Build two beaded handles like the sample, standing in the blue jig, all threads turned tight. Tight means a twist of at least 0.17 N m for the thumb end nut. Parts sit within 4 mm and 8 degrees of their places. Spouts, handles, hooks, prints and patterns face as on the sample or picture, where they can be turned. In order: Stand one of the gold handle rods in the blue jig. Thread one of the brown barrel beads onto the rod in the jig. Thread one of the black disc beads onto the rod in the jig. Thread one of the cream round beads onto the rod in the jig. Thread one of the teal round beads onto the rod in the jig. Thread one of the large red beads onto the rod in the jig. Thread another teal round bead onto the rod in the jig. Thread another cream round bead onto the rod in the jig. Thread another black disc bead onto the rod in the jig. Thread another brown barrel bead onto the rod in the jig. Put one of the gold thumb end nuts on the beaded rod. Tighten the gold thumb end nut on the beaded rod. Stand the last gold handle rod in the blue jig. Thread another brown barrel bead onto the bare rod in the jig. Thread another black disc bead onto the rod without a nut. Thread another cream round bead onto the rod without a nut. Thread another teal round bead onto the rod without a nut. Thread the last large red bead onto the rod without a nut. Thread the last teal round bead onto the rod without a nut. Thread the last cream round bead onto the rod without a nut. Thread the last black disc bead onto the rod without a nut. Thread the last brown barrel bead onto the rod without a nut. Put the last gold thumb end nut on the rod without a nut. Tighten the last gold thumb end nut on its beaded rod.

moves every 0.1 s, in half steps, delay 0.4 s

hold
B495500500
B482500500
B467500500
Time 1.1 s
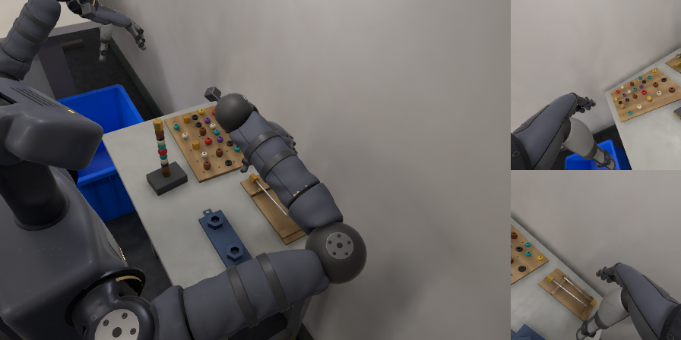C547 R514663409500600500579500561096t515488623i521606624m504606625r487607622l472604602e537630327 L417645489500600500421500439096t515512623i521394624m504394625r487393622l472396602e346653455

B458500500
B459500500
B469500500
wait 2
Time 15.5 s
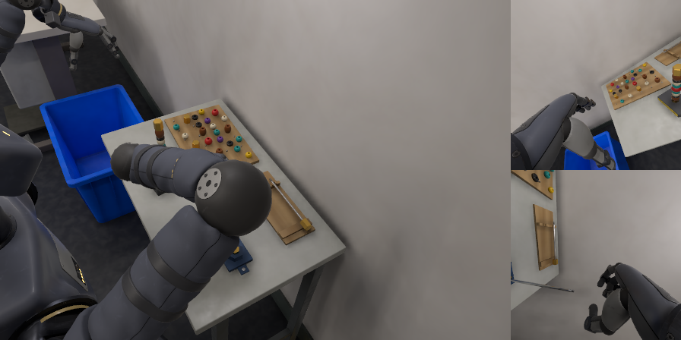C547 R499657373568563462557487581021t516522606i517573607m506544574r490540565l478539559e500592317 L401645477500600500421500439096t515512623i521394624m504394625r487393622l472396602e330653443

R567488427521510530500
R572494423521510530500
R577498420521510530500
R579502416520510527500
R580506415519508526500
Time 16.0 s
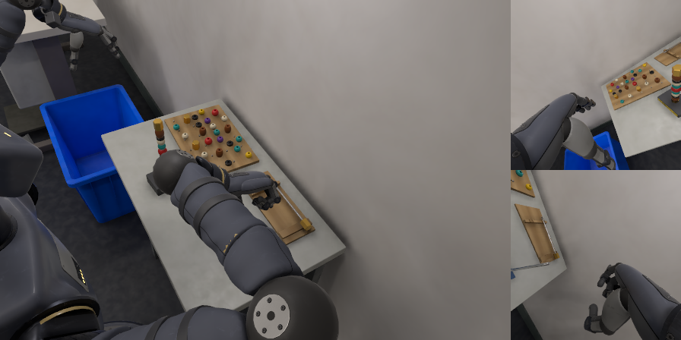C547 R515653356543586473567489573021t516522606i517573607m506544574r490540566l478539559e515602279 L401645477500600500421500439096t515512623i521394624m504394625r487393622l472396602e330653443

R579508414519508526500e471580389
R578510415517508524500e466570407
R576510417517506522500
R573510422515506520500 L500500500
R556508442513506516500
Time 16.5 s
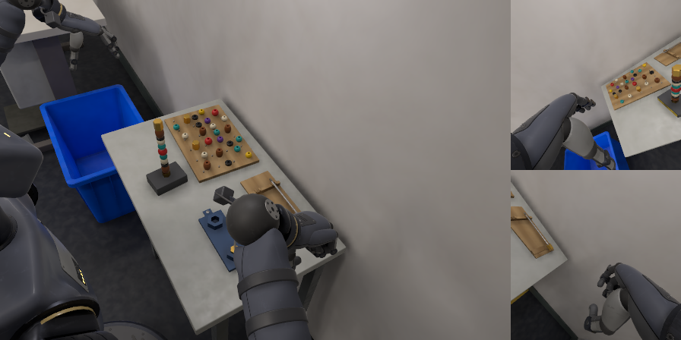C547 R533655336520597486574494567021t516522606i517573607m506544574r490540566l478539559e515620250 L401645477500600500421500439096t515512623i521394624m504394625r487393622l472396602e330653443

R536504464507504510500
R517502483502502504500
hold
R498500499500500500500
hold
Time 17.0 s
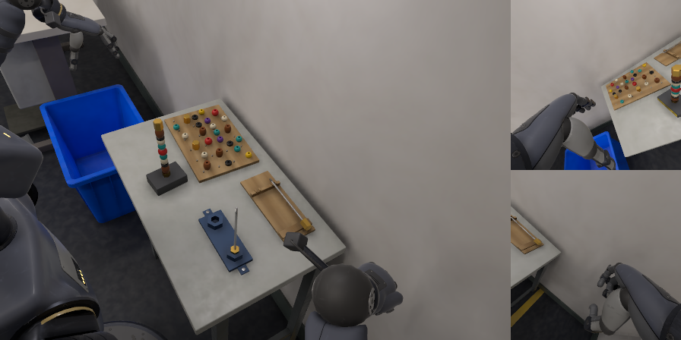C547 R551657317500600500579500562021t516522606i517573607m506544574r490540566l478539559e506637231 L401645477500600500421500439096t515512623i521394624m504394625r487393622l472396602e330653443

R500498500
R499490502e500490500 L500492500e500492500
R499478502e500476500 L500478500e500478500
R500466500e500464500 L500464500e500464500
R500454500e500456500 L498454499e500454500
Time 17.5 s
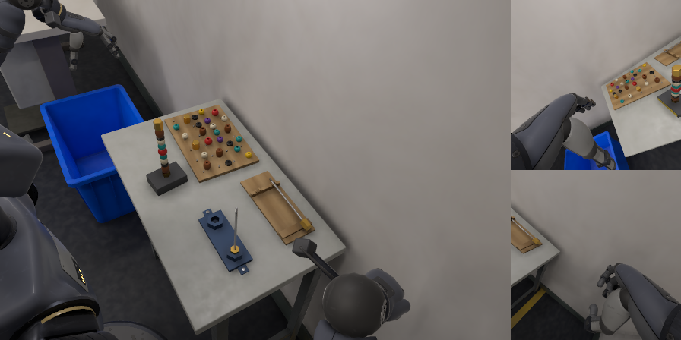C547 R552657316500600500579500561021t516522606i517573607m506544574r490540566l478539559e506637230 L401645477500600500421500439096t515512623i521394624m504394625r487393622l472396602e330653443

R500448500e500454503 L500448500e498448499
R500456500e502460501 L500454500e498454499
R500458500e500462500 L500458500e500458500
R500462500e500462500 L500464500e500464500
R500464500e500464500 L500466500e500466500
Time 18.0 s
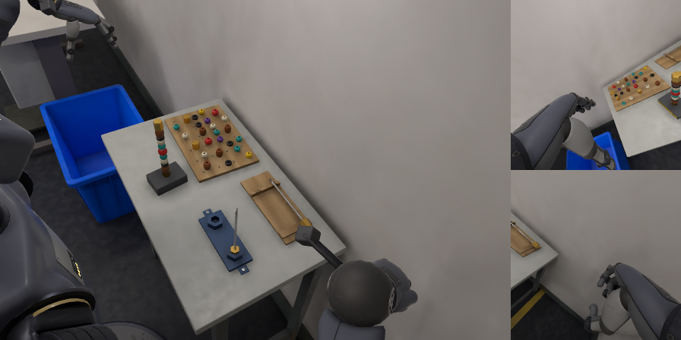C547 R552648316500600500579500561021t516522606i517573607m506544574r490540566l478539559e506630230 L401636477500600500421500439096t515512623i521394624m504394625r487393622l472396602e330646443

R500466500e500466500 L500466500e500466500
R500468500e500468500 L500466500e500468500
R500468500e500468500 L500468500e500468500
R500468500e500468500 L500468500e500468500
R500470500e498468499 L500470500e501472498
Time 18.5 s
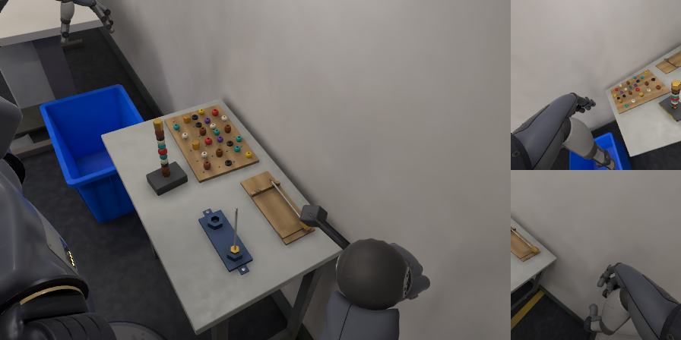C547 R552637316500600500579500561021t516522606i517573607m506544574r490540566l478539559e506618231 L401625477500600500421500439096t515512623i521394624m504394625r487393622l472396602e330633443

R500470500e500468497 L500470500e500472500
R500478500e498470496 L500480500e503482500
hold
L500500500
hold
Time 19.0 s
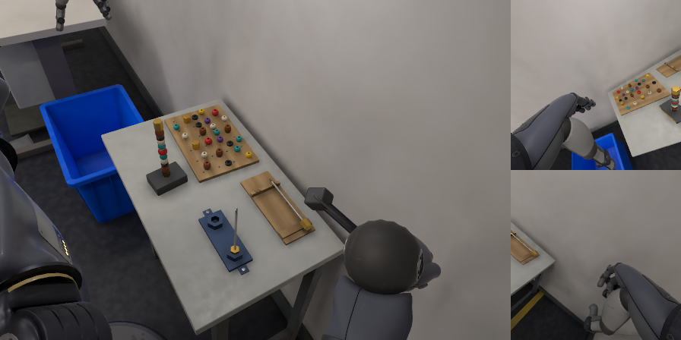C547 R552628316500600500579500561021t516522606i517573607m506544574r490540566l478539559e506609231 L401616477500600500421500439096t515512623i521394624m504394625r487393622l472396602e330624443

hold
hold
L498498499
Li499500500m500510500r500504501
Li497500500m500534493r500524499l501512505
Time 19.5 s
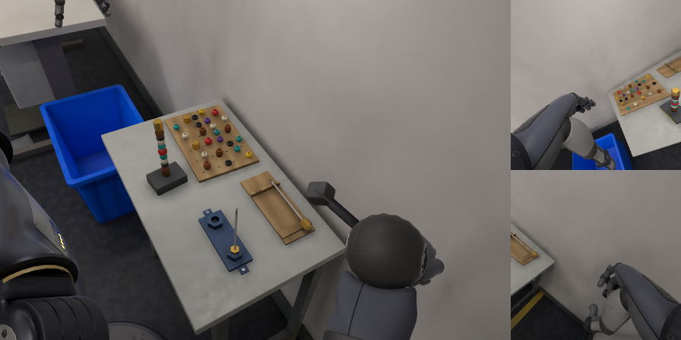C547 R552627316500600500579500561021t516522606i517573607m506544574r490540566l478539559e506607230 L401615477500600500421500439096t515512623i521394624m504394625r487393622l472396602e330623443

Li495500500m501555471r501557481l505543504
Li495500500m502548457r502559455l507562480
Lm502525462r502536451l505549456
Lr501510469l502520460
Lm500502493l500501478
Lm500501495r501500498l501500494
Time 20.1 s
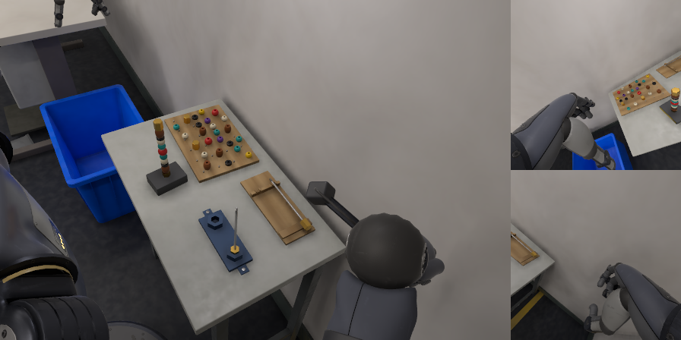C547 R552627316500600500579500561021t516522606i517573607m506544574r490540566l478539559e506607230 L401615477500600500421500439078t515512623i517395624m505442607r488439612l475427609e330623443

Lr501500498l501500498
Lr500500498l501500498
Lr500500498
L502500501r500500498l500500498
L503504502498498499500r500500498
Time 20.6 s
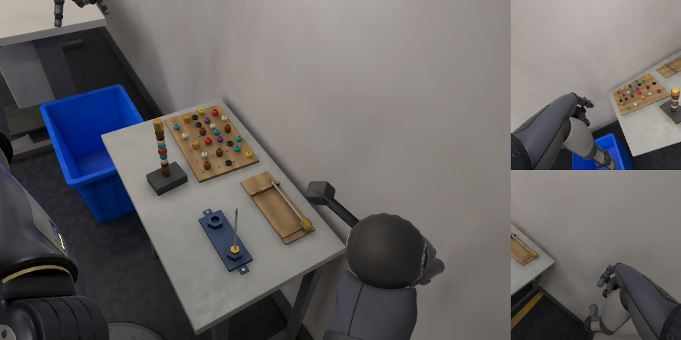C547 R552627316500600500579500561021t516522606i517573607m506544574r490540566l478539559e506607230 L401615477500600500421500439072t515512623i515395624m506457576r490460570l479462563e330623443

L507508505497496498500r500500498
L513514506497496498500
L516518509495494497500e503510502
L519522511493492495500e511514505
L524526515493490493500e509516504
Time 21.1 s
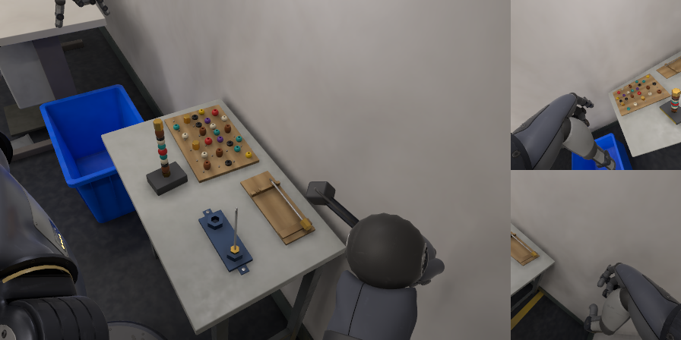C547 R552627316500600500579500561021t516522606i517573607m506544574r490540566l478539559e506607230 L402616478501600499422500438072t515512623i515395624m506457574r490460567l479461560e330624443

L528530515493490493500e509512504
L534538514490488493500e511516505
L538538515490488493500e519518508
L546542515489488492500e519520508
L550546513490486490500e517518507
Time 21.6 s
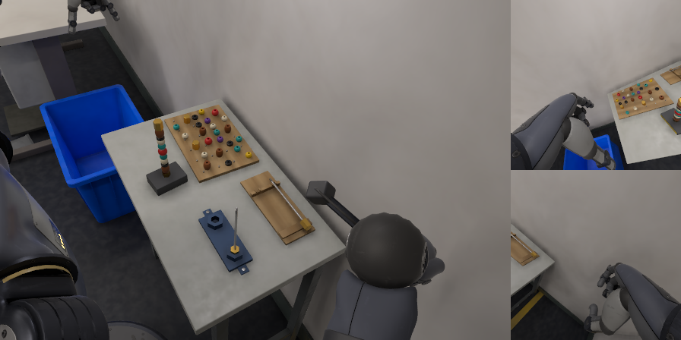C547 R552627316500600500579500561021t516522606i517573607m506544574r490540566l478539559e506607230 L408622481506600493427499432072t515512623i515395624m506457574r490460566l479461560e332627444

L553550511491486491500e523522509
L557550509490488493500e525520510
L564552506489488492500e531518512
L569554503490488490500e529516511
L572556499491488491500e529512511
